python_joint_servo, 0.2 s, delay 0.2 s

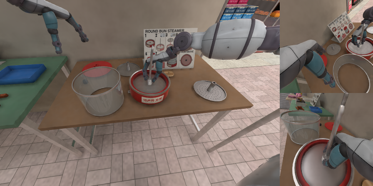R joints -34 110 60 109 116 -41 -3, 687 -271 101, -21 28 -93, 82 57 -1, 23, tips 20 36 153, 34 80 155, 9 79 154. L joints 112 33 -46 92 82 -89 11, 802 72 314, -13 -12 -98, -71 70 1, 119, tips 21 14 152, 30 -130 154, 6 -130 154. Torso joints 281. Base. Camera 252 -30 491, 64 -26 -73, -37 -93 0
right.servo_j([-0.594, 1.921, 1.052, 1.910, 2.024, -0.719, -0.054])
right.gripper.move(0.023)
right.move_thumb(0.020, 0.036, 0.153)
right.move_index(0.034, 0.080, 0.155)
right.move_middle(0.009, 0.079, 0.154)
left.servo_j([1.963, 0.578, -0.801, 1.612, 1.432, -1.550, 0.190])
left.gripper.move(0.119)
left.move_thumb(0.021, 0.014, 0.152)
left.move_index(0.030, -0.130, 0.154)
left.move_middle(0.006, -0.130, 0.154)
torso.move(0.281)
base.move(0.000, 0.000, 0.000)

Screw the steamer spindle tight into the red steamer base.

right.servo_j([-0.487, 1.864, 0.936, 2.090, 1.429, -0.623, 0.801])
right.gripper.move(0.008)
right.move_thumb(0.025, 0.052, 0.149)
right.move_index(0.032, 0.072, 0.153)
right.move_middle(0.009, 0.073, 0.152)
left.servo_j([1.964, 0.578, -0.802, 1.612, 1.432, -1.551, 0.190])
